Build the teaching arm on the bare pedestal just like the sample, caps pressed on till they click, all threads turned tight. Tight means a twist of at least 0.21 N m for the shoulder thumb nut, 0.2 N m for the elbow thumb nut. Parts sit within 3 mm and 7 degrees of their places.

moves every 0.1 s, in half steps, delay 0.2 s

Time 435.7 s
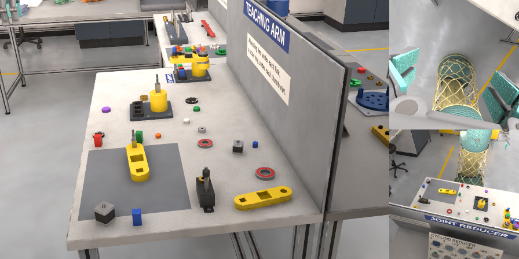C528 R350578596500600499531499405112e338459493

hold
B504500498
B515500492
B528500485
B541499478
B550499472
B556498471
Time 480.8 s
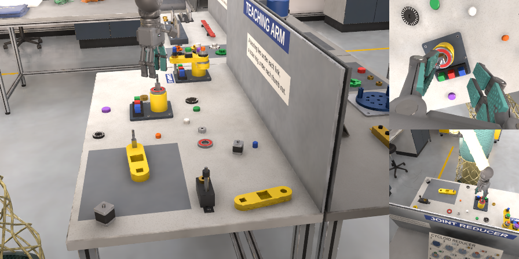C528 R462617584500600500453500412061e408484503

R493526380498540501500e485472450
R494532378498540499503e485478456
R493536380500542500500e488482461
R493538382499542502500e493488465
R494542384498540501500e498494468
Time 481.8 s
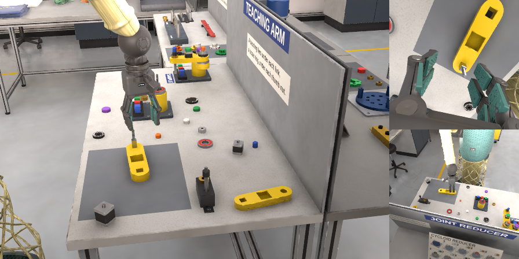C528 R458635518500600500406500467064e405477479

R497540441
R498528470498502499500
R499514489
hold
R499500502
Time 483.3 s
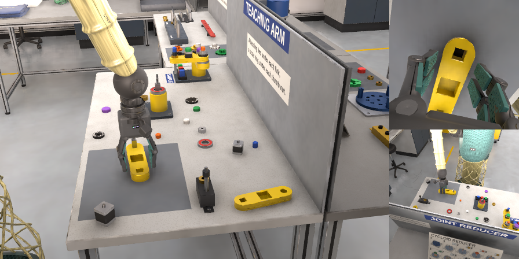C528 R457653501499600499403499475064e414487477

R500502500
hold
hold
R500498500500500500475
hold
hold
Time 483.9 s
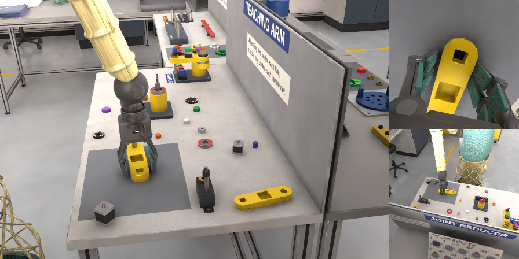C528 R457655500499600499403499475064e415487477

hold
hold
R499490502
R500478506500498500500
R502456530500482500500
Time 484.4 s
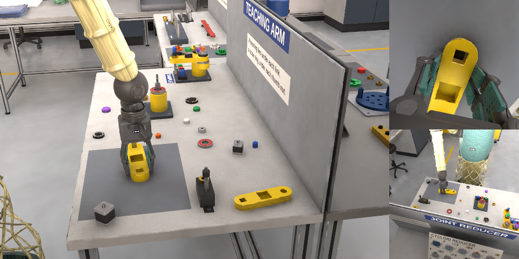C528 R457654500499600499403499475050e414487477

R502438554500462500500
R504438569500444500500e478476482
R505448574502430501500e491492471
R508458571502424501500e502500471
R504464568502424501500e508508471
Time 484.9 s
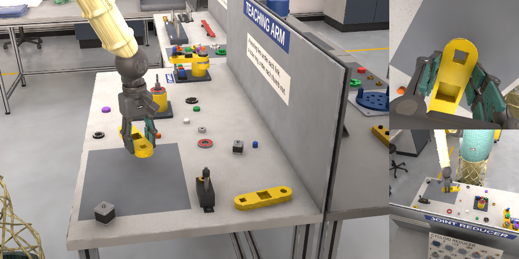C528 R458641515500600499422499438050e409481475

R504468568500426500500e512514472
R504470563500426500500
R504472561502424501500
R505474559502424501500e521524477
R505474559500426500500e522526479
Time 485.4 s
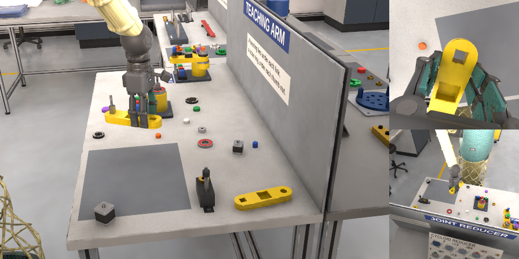C528 R459632531500600499476499403049e411483470

R504474561500426500500e525530484
R502476561500424500500e524530490
R504476561502424501500e524532494
R504476561502424501500e525534499
R505476564501424498500e526534505
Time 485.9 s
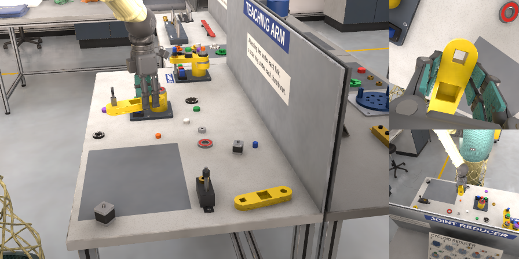C528 R461626548501600499547499412049e417490465

R505478566501426498500e526534511
R504478569500426500500e526536518
R504478576500424500500e526538526
R505478580500424500500e524538535
R507480589500430500500e522538549
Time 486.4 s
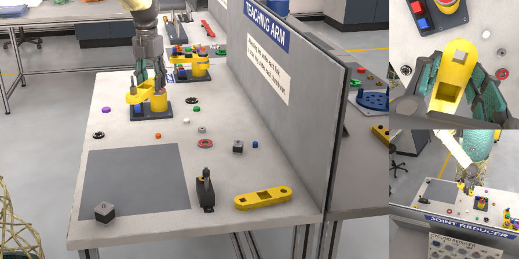C528 R462619568501600500596499473049e426502469

R505484595502440501500e521538560
R505502580502464499500e515530558
R504520555e510524548
R501540525e511524530
R500550506e510524515
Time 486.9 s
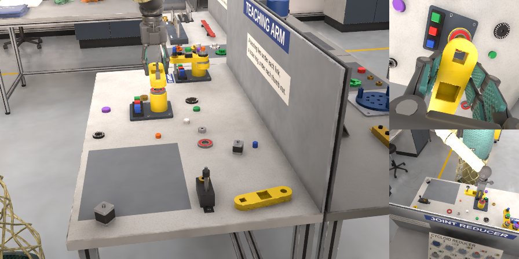C528 R464618590501600501599499517049e431511484

R499542498e508518508
R499522498e505510505
hold
R498500499
hold
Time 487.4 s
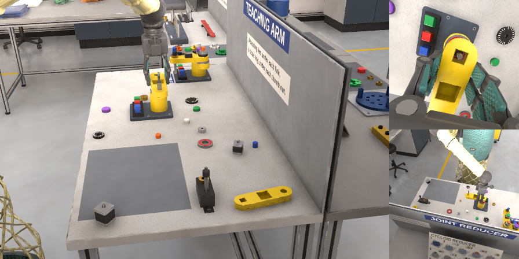C528 R464626591501600501599499516049e432515486

hold
R500500500
R499504502498500501500
R499508502
R499510502
R500510500
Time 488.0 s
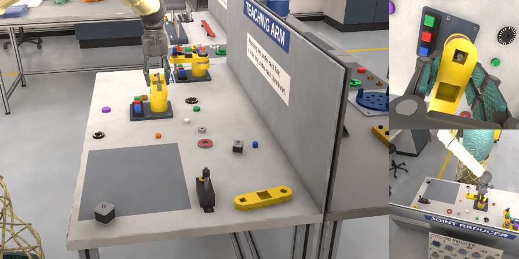C528 R464627591500600500599500516049e433516487

R498510499
R498510499
R500510500
R500514500
R500510500
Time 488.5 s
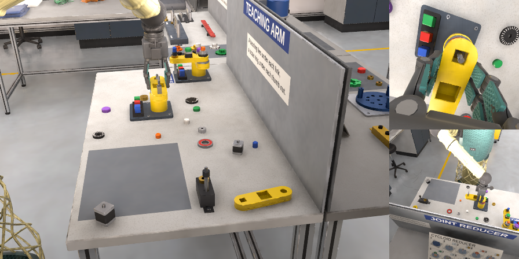C528 R464630591500600501599500516050e433517488

R499508502
R499508502
R498510499
R498508499
R500504500
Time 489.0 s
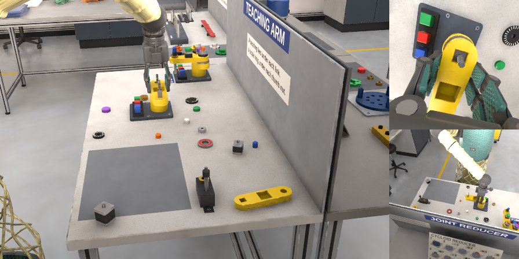C528 R464634591500600501599500516049e434519489

hold
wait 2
R500502500500498500510
R500502500500498500507
hold
hold
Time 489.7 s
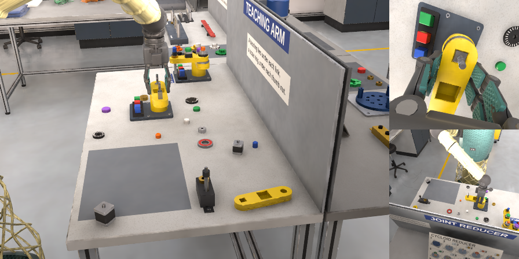C528 R464634591500600501599500517049e434519489

hold
hold
hold
hold
R499484502e499496496
R499468502e496488493
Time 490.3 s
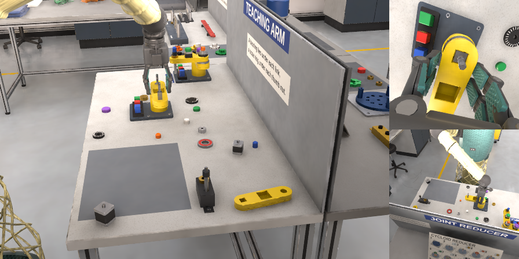C528 R464634591500600501599500517057e434519489

R500448500e491476489
R501436502e488472491
R513436514e491480502
R531448531500500500503e496496522
R558478555e504526553
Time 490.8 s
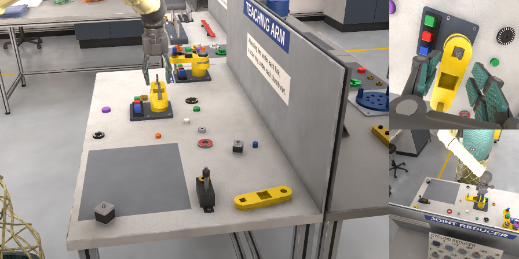C528 R464622592500600501599500517057e432514487

R575510574498502499500e511556582
R579542582e514578595
R575568576500500500500
R564592563
R549604549501500498503
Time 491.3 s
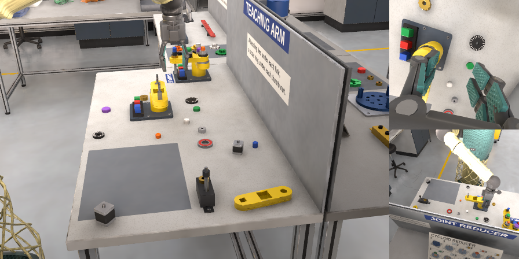C528 R482623609500600500599501516060e434530508

R531602531e505584549
R514586516e505564526
R503556505e503536511
R500528500
R500510500
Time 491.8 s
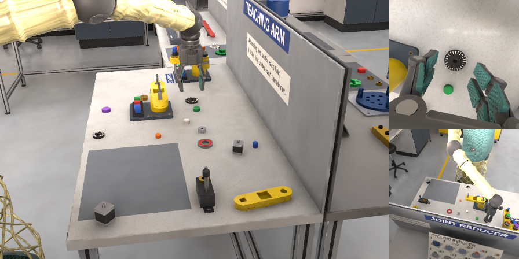C528 R491648618499600499599501516063e435550520

hold
hold
hold
R500514500
R500528500
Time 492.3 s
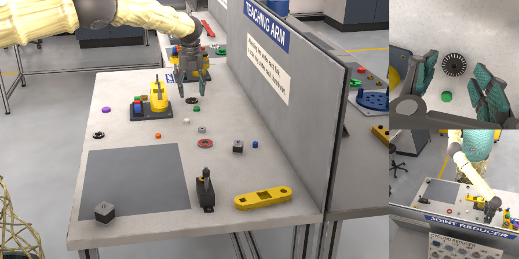C528 R491650618500600500599500516063e435551520

R500532500
R500524500
R498512501
hold
R500500500
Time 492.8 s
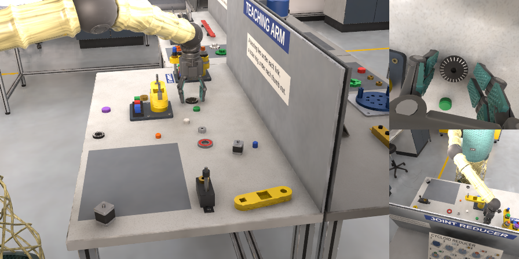C528 R492656618500600500599500516063e435554521

hold
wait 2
R498498499498502499475
hold
R500500500500500500500
hold
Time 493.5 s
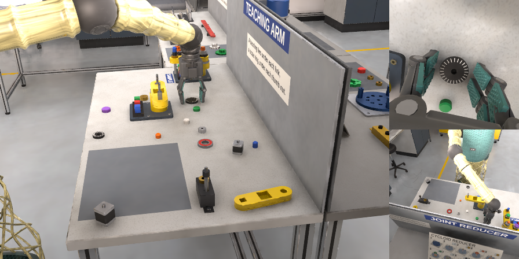C528 R491656618500600499599500516049e435554522

R500494500
R500484500
R496456499
R493420496e499450481
R484390489e496428468
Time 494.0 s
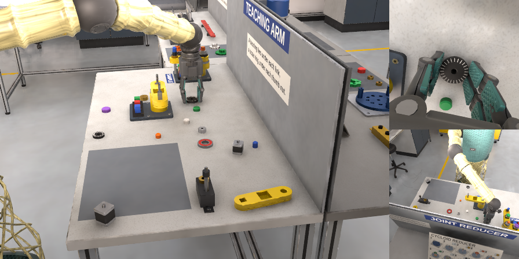C528 R491654618500600499599500516046e435551521

R470380479e494412455
R449388465e491404442
R430404452e489402427
R414432441e487410420
R410458436e486422422
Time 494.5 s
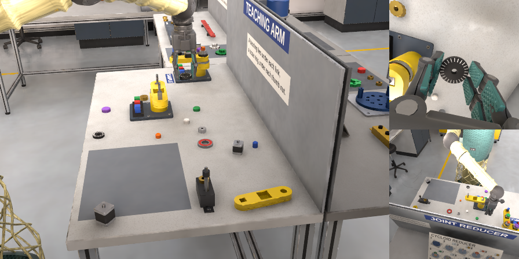C528 R485628614501600500599499516046e434532511

R420484445e488446437
R446504462e494474461
R472512482
R489508495
R496502499
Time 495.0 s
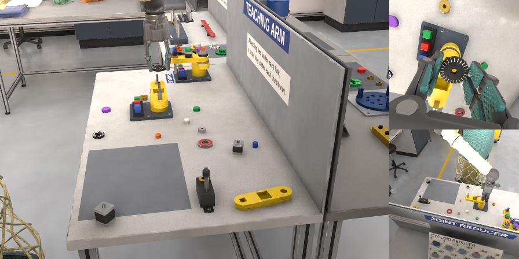C528 R463618599501600500599499516046e430513493

hold
hold
R500504500
R501508498
R499510498
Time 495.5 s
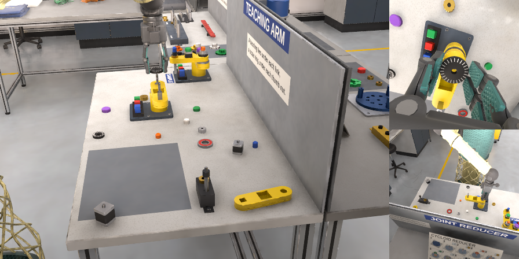C528 R463619598500600499599500516046e430513493

R499510498
R500510500
R500510500
R500510500
R500512500
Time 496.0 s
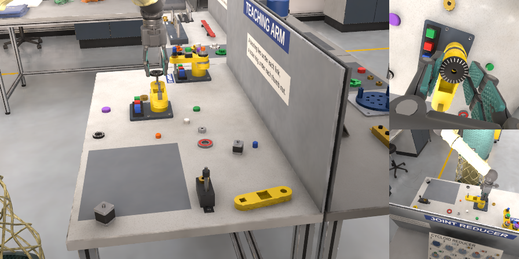C528 R463621598500600499599500516046e431514493

R500512500
R498512499
R498510501
R499510502
R500512500
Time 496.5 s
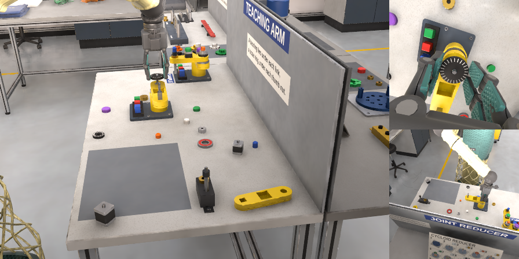C528 R463625598500600499599500516046e431516494

R500512500
R498510499e505510497
R498510499
R500510500
R500510500
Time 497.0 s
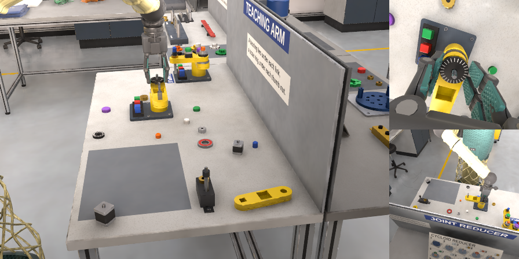C528 R463628598500600499599500516046e432517494

hold
hold
hold
hold
R500502500501500498510
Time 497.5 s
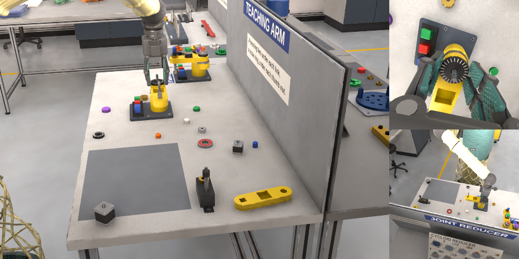C528 R463629598500600499599500516046e433518494

R500502500500500500509
R500502500500500500500
R499500502
hold
hold
hold
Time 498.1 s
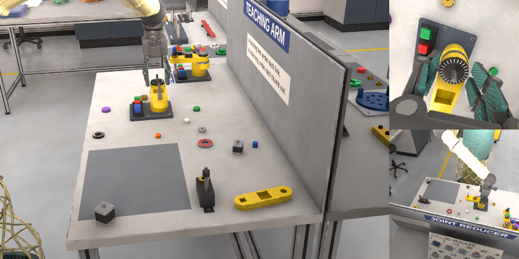C528 R463630598500600499599500516055e433518494

hold
R500484500
R498468499
R497456503500498500500
R491454510500494500500e493484496
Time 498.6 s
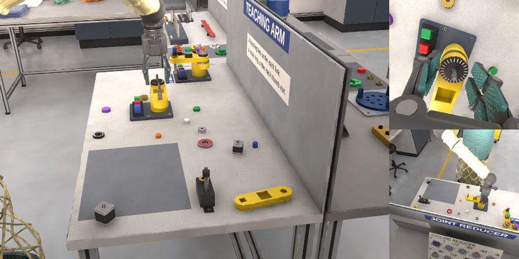C528 R463627598501600500599500516055e432518494

R481480532500476500500e500504515
R469516552500456500494e506528537
R462542562500440500500e511544544
R463554560500430500491e514556547
R464558556500426500500e513558545
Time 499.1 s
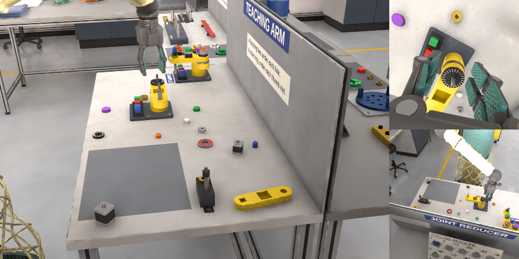C528 R457625608501600500589500545049e432520500

R467562553500426500500e511562544
R467566553501428498500e508562546
R467570551501436498500e506564545
R478558534500462500500e503548534
R489542516502486501500
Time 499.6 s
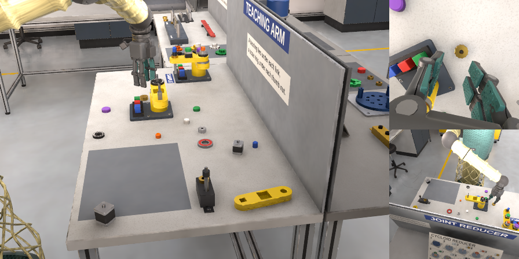C528 R447643623501600499541500591046e435537513

R496520505
hold
hold
R500514500
R500530500
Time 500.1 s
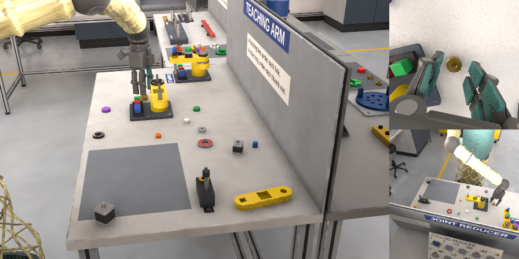C528 R446648625500600500535500594046e435541516

R500534500
R500526500
R498514499498500499500
hold
R500500500
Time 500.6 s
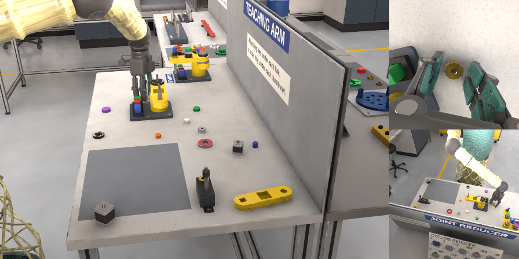C528 R446655625500600500535500594046e435544517

hold
hold
hold
R500500500500500500475
hold
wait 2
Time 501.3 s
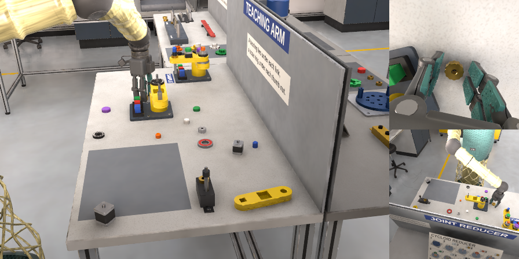C528 R446655625500600500535500594038e435544518

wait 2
R498492499
R498482499e502496492
R503456497500488500500e503486482
R506420491500466500500e502466471
R512398480500446500500e504460455
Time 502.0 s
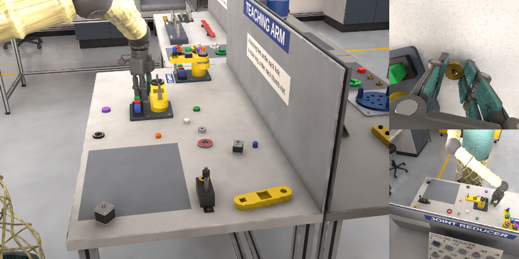C528 R446653625501600499534500594028e435543516

R520400466500432500500
R530412452499426502500
R539422442499424502500e512480427
R542434431500426500500e514490419
R549444420500432500500e513496414
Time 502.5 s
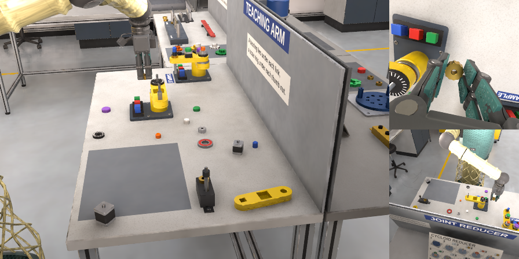C528 R452627616501600500477500597028e437533499

R545462425498450499500e508496425
R533488447498476499500e505502452
R518504474e502504476
R506504491e502504492
R501500498500500500500e500498500
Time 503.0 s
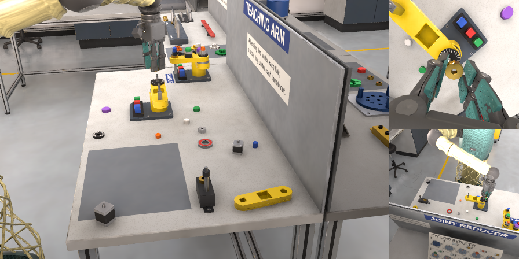C528 R462617598501600501437500578028e439533483

hold
hold
hold
R499500502
R499504502
R499508502498500499500
